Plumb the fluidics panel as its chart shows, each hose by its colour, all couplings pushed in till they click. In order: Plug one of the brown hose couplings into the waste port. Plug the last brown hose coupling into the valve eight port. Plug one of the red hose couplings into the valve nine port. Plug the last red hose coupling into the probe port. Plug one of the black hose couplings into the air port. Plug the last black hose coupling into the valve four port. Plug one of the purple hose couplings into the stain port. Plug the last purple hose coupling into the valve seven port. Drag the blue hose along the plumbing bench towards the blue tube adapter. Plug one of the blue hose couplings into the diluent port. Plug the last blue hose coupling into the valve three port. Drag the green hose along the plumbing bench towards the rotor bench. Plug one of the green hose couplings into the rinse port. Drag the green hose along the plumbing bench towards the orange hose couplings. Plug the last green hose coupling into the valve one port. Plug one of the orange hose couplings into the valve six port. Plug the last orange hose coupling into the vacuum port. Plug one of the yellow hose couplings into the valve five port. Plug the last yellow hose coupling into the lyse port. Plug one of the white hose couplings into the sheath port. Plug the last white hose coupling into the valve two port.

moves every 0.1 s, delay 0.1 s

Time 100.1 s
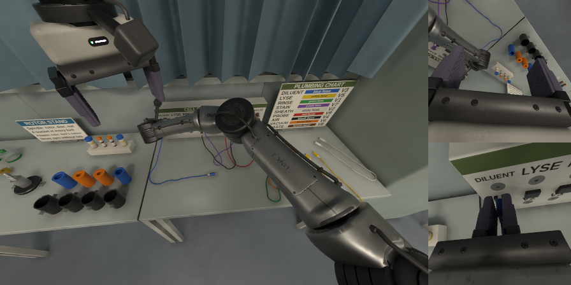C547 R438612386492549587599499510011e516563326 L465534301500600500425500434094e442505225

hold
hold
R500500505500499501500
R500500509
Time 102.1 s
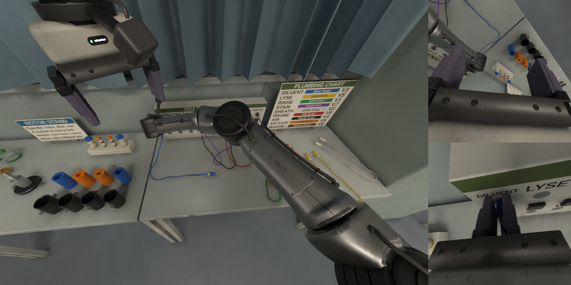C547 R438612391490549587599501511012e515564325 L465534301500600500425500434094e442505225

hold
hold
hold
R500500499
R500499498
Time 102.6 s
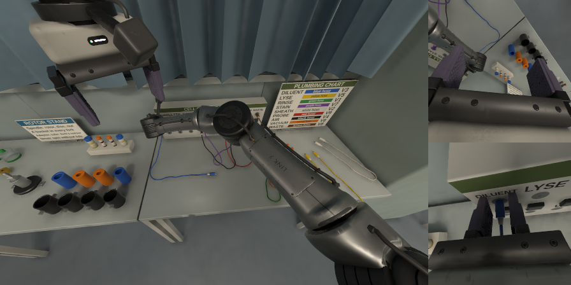C547 R438612392490549587599501511027e515564325 L465534301500600500425500434094e442505225

R501492489
R503486479500501500500
R507485470499504500500
R512489467498507501500
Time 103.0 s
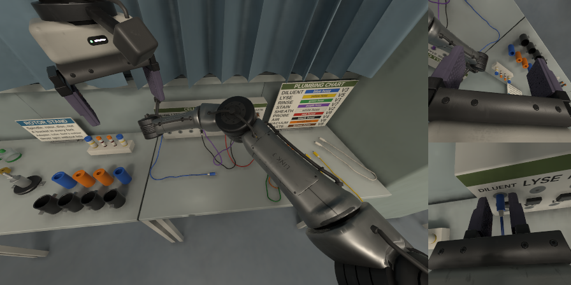C547 R439608385491549587599501510027e518558326 L465534301500600500425500434094e442505225

R518499470498512501500
R522509475497516501500
R524515478496518502500e499500500
R524516478496519502500
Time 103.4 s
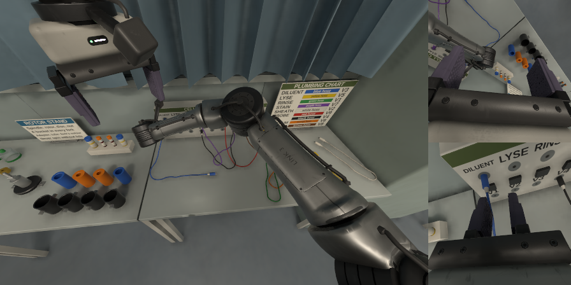C547 R447609373506552585600503492027e520555327 L465534301500600500425500434094e442505225

R524516478497519502500
R524517478497519502500
R525516478496518502500
R524515477496518502500
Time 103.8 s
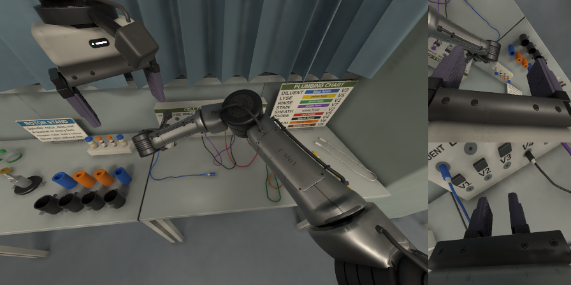C547 R457616364526556579594505465027e521559328 L465535301500600500425500434094e442506225

R524515477496518501500
R524516477496519501500
R524516477496519502500e503509503
R523516477497518502500e504503502
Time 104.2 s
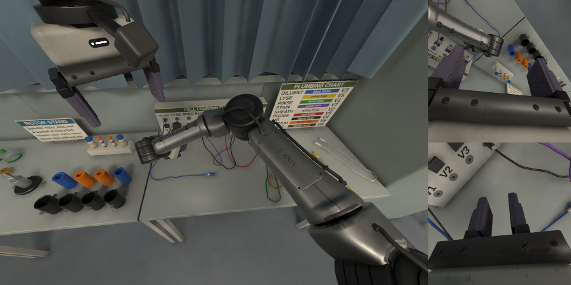C547 R467622354544561566581505442027e523563329 L465535301500600500425500434094e442506225

R522514477497518502500e502500501
R523514477496518502500e502497501
R523515477496518502500e503496501
R523514476496518502500
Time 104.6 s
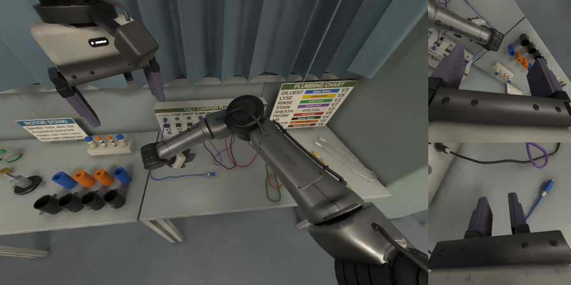C547 R477628345557565550563504423027e524562330 L465535301500600500425500434094e442506225

R522515476496518502500
R521514478497517501500e510506505
R516511482498514501500e505499502
R511508487498510501500e503497501
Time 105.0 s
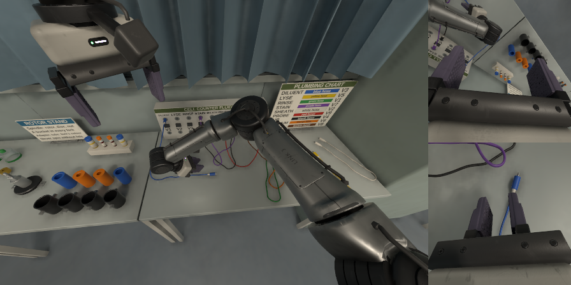C547 R487634335566569531542501409027e528564332 L465535301500600500425500434094e442505225

R506504494
R502501498499502500500
hold
hold
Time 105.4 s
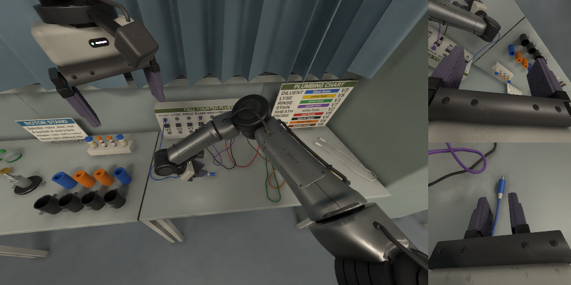C547 R489636332567570525535500406027e528563332 L465535301500600500425500434094e442506225

hold
R509508503501499497500
R518516506503499494500
R521520507503499493500
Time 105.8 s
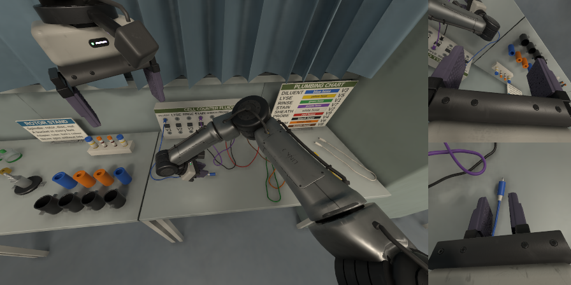C547 R492639334570566527536500407027e529565332 L465535301500600500425500434094e442506225

R517520506502500494500
R512518505
R507515503
R504509501
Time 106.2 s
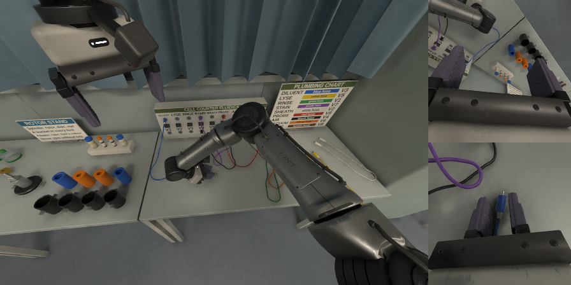C547 R498647336573562528536500407027e530570333 L465535301500600500425500434094e442506225

hold
hold
R500501500500499500473
hold
R500501500500500500500
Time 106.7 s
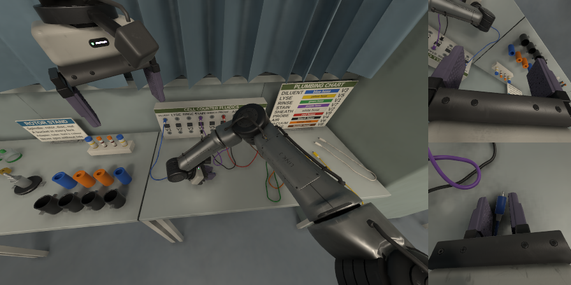C547 R498647336573562529537500407027e530571333 L465535301500600500425500434094e442506225

hold
hold
hold
R499500499
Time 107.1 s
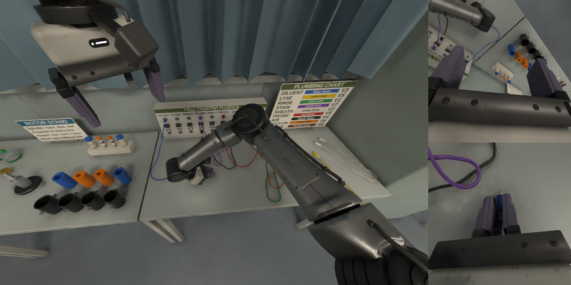C547 R498647336573562529536500407011e530571333 L465535301500600500425500434094e442506225

R489494496
R478486491
R468478489e477489489
R466475490500498500500e474487487
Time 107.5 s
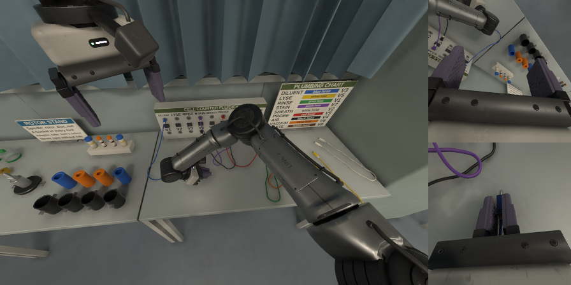C547 R490642333573562528536500407011e524569330 L465535301500600500425500434094e442506225

R473480503500492500500
R482488516500486500500
R490495525500482500500
R493499528501481500500
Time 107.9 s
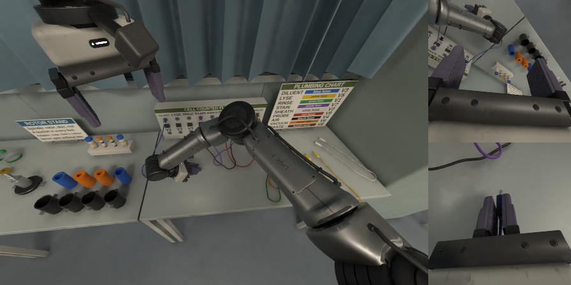C547 R481636337567562541552500415011e519565327 L465535301500600500425500434094e442506225

R494501529501481500500
R493500529500480500500
R493499529500480500500
R493500529500481500500
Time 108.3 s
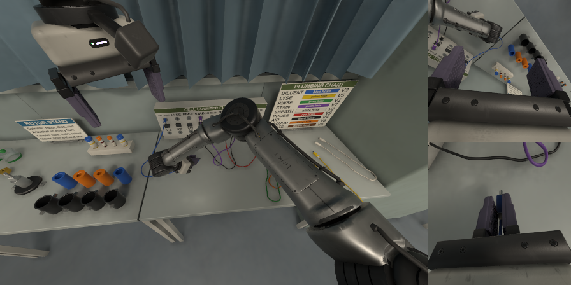C547 R478636350553562559574500433011e522563329 L465535301500600500425500434094e442506225

R493501528500481500500e513499506
R493501527500480500500e520508510
R493500527500480501500e523509511
R493500527500481501500e522510510
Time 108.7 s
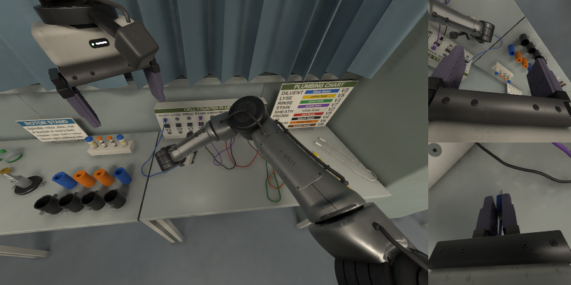C547 R475637362534562571590500457011e529565332 L465535301500600500425500434094e442506225

R492500527501481500500e520508508
R493501527501481500500
R492500527500480500500
R492499527500480500500e520508507
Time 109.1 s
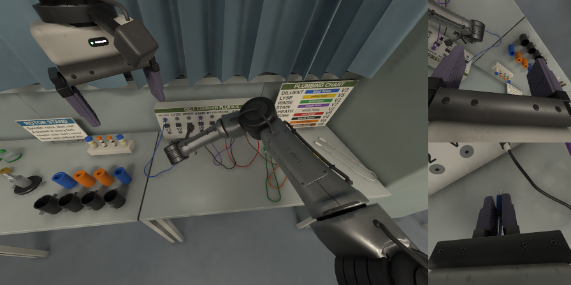C547 R471636373513561578599500484011e536566335 L465535301500600500425500434094e442505225

R493500528500481501500
R494501528500483501500
R494500527500488500500
R496500523500493500500
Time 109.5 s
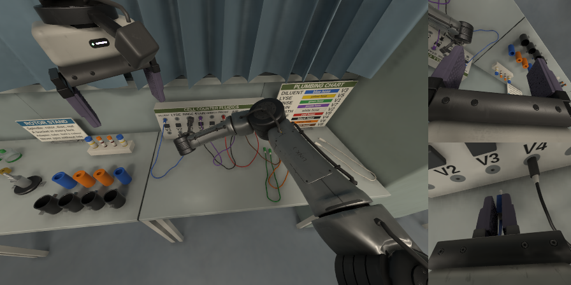C547 R469637385494561579600500508011e542569337 L465535301500600500425500434094e442506225

R497500514
hold
hold
hold
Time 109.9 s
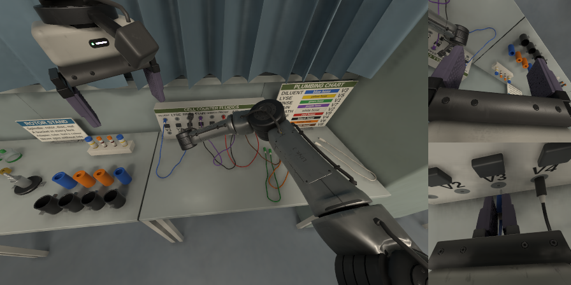C547 R468637389492561579599500511011e542570337 L465535301500600500425500434094e442506225

hold
R500500504
R500500507
R500499508
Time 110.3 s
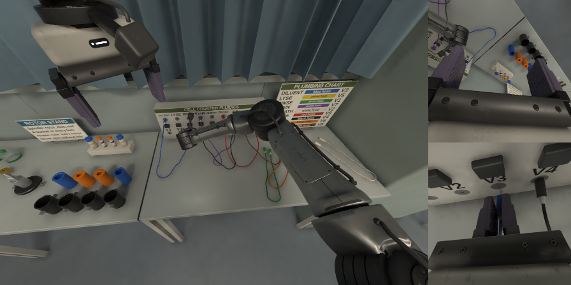C547 R468637390492561579599500510011e542570337 L465535301500600500425500434094e442506225

R499498508
R499498511501500500500
R499496517502500501500
R499495521503500501500
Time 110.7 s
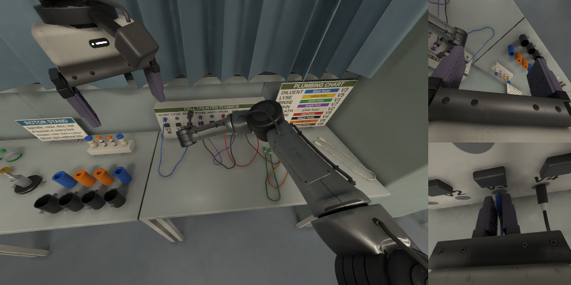C548 R467636392492562578599500510012e541570337 L465535301500600500425500434094e442505226

R499493526
hold
R500493523
R501495513503500501500
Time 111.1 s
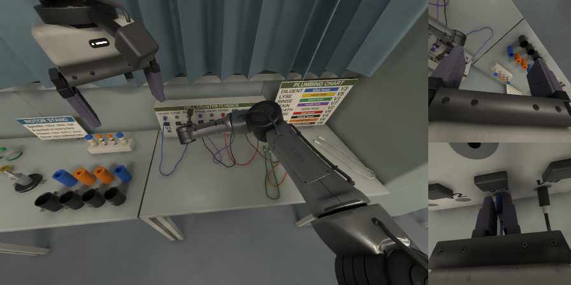C548 R467636394492563577599500511012e540571338 L465535301500600500425500434094e442505226

R501499503502500500500
R501500501
R501500501501501500500
hold
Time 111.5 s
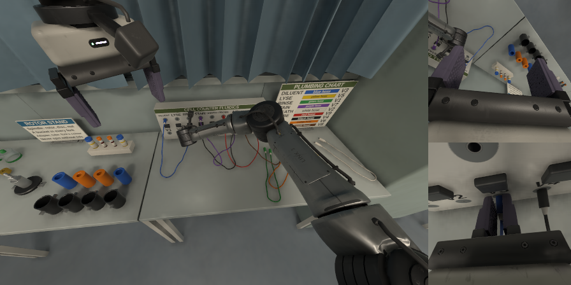C547 R467637393491562578599500511012e541571337 L465535301500600500425500434094e442506225

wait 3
R501500501500500500510
R501500501500500500508
hold
hold
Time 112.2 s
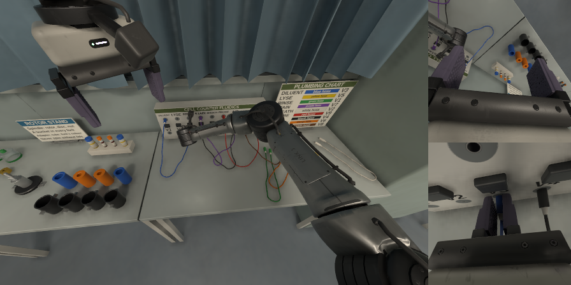C547 R467637393491562578599500511016e542571337 L465535301500600500425500434094e442506225

hold
hold
R500500499502500500500
R500501498504500500500
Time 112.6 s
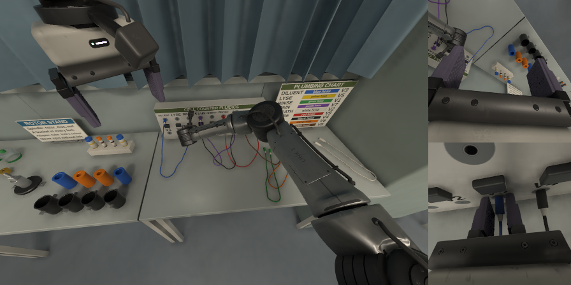C547 R468636393492562578599500510020e542571337 L465535301500600500425500434094e442506225

R500501496506500501500
R500501495507500501500
R501501496507500501500
R500501496507500501500
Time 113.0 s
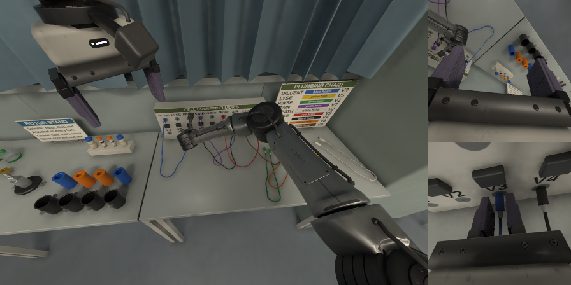C547 R468637392491554584599500510020e542572337 L465535301500600500425500434094e442506225

R500500496506500500500
R500501497506500500500e501508500
R501501498
R501501499502500500500
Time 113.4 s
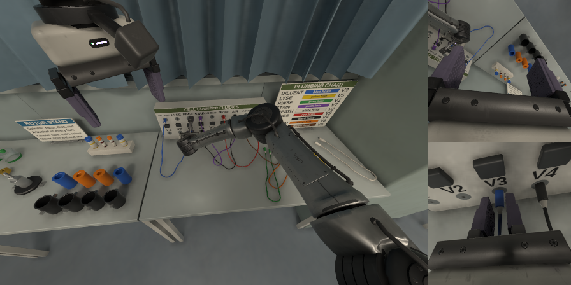C547 R468637390491547588599500511020e542575337 L465535301500600500425500434094e442506225

hold
hold
hold
R500500499500500500480
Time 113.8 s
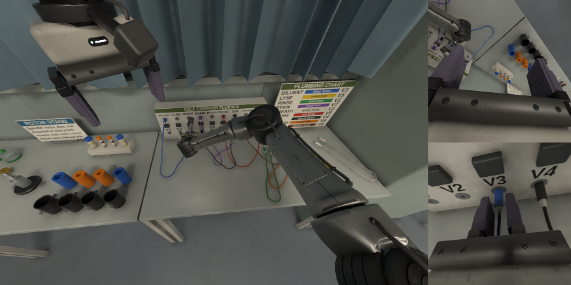C547 R468637390491546589599500511020e542574337 L465534301500600500425500434094e442505225

hold
hold
hold
hold
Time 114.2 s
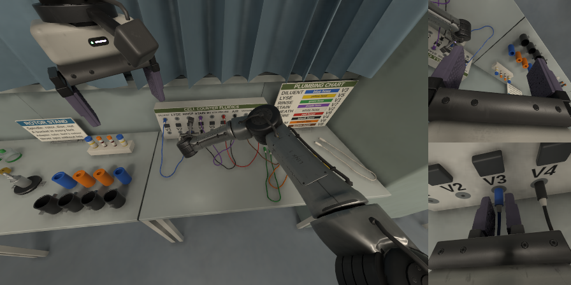C547 R468637390491546589599500511009e542574337 L465535301500600500425500434094e442506225

hold
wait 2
R500500501
hold
R500498505
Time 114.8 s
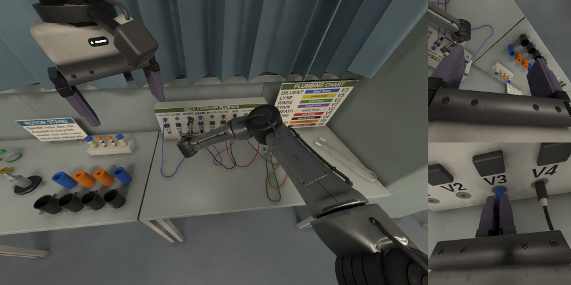C547 R468637390490546589599500511005e542574337 L465535301500600500425500434094e442505225

R500496511
R499494518
R499492525
R499491528
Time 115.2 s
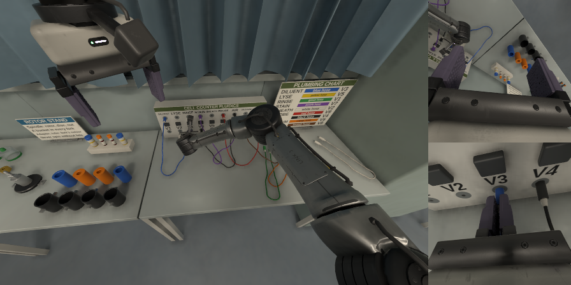C548 R467637392491548587599499511005e541574338 L465535301500600499425500434094e442505226

R499490528
hold
R500490527
R500493520
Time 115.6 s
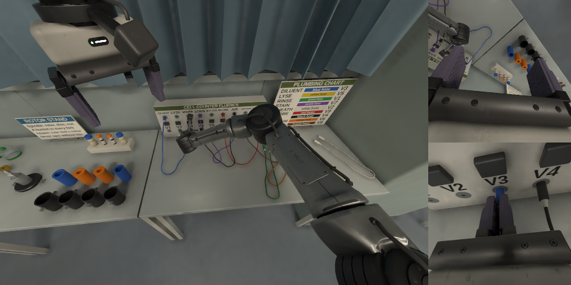C548 R467637392490549586599499511005e541573338 L465535301500600499425500434094e442505226

R501497508
R501499502
R501500502
hold
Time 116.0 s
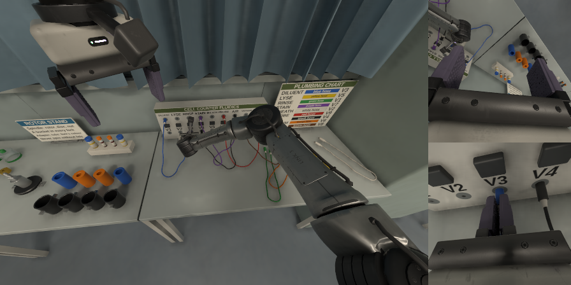C547 R468637390490546588599500511005e542575337 L465534301500600500425500434094e442506225

hold
hold
R501500502500501500515
hold
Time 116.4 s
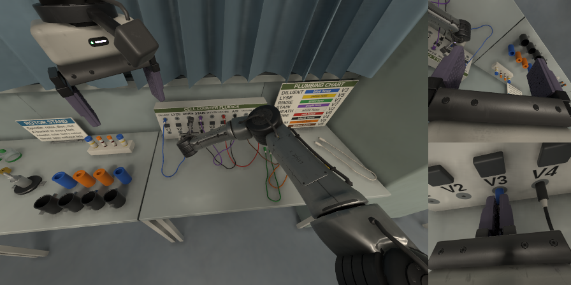C547 R468637390491546588599500511005e542575337 L465535301500600500425500434094e442505225

hold
hold
R500500500
hold
